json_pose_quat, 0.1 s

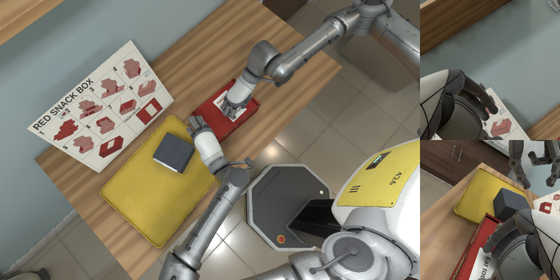R 537 32 99, -10 1 -99, 9 100 0, 38, tips 14 24 134, 25 78 136, 6 78 135, -11 78 131. L 573 205 197, 71 -16 -69, -67 15 -73, 32, tips 15 -26 134, 26 -75 136, 7 -75 135, -11 -44 71. Base. Camera 375 346 939, 18 -18 -97, -71 -71 0
{"right": {"position": [0.537, 0.032, 0.099], "rotation": [0.051, -0.046, -0.998, -0.004], "gripper": 0.038, "thumb": [0.014, 0.024, 0.134], "index": [0.025, 0.078, 0.136], "middle": [0.006, 0.078, 0.135], "ring": [-0.011, 0.078, 0.131]}, "left": {"position": [0.573, 0.205, 0.197], "rotation": [0.247, -0.575, 0.716, -0.309], "gripper": 0.032, "thumb": [0.015, -0.026, 0.134], "index": [0.026, -0.075, 0.136], "middle": [0.007, -0.075, 0.135], "ring": [-0.011, -0.044, 0.071]}, "base": [0.000, 0.000, 0.000]}

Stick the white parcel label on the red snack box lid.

{"right": {"position": [0.536, 0.032, 0.087], "index": [0.024, 0.078, 0.136]}, "left": {"position": [0.578, 0.222, 0.202], "rotation": [0.237, -0.577, 0.721, -0.302], "ring": [-0.011, -0.043, 0.071]}}
